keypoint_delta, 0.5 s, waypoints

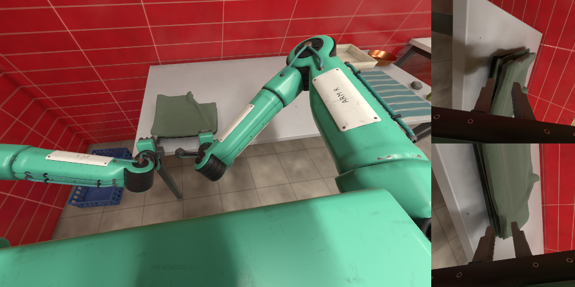R -44 481 378, -14 46 87, -7 -89 46, 26. L -237 480 348, -15 46 87, -7 -89 46, 28. Base. Head -9 54. Camera 550, 0 82 58, 100 0 0

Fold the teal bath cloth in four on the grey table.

R501470489500507494500508497 L502470489500508498500507495 B500500500 E505499
